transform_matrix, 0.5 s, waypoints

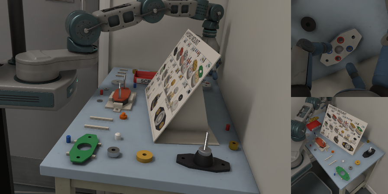R 708 280 63, 0 0 -100, 99 16 0, 50, tips 0 -35 158, 124 0 138, 0 34 157, -124 0 138. Base. Camera 378 -987 430, 6 93 -37, 100 -3 7
matrix: -0.158 0.987 0.000 0.708 0.987 0.158 0.001 0.280 0.001 0.000 -1.000 0.063; gripper: 0.050; thumb: 0.000 -0.035 0.158; index: 0.124 0.000 0.138; middle: 0.000 0.034 0.157; ring: -0.124 0.000 0.138
base: 0.000 0.000 0.000

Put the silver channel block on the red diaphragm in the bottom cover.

matrix: -0.158 0.988 0.000 0.708 0.988 0.158 0.001 0.279 0.001 0.000 -1.000 0.031; gripper: 0.051
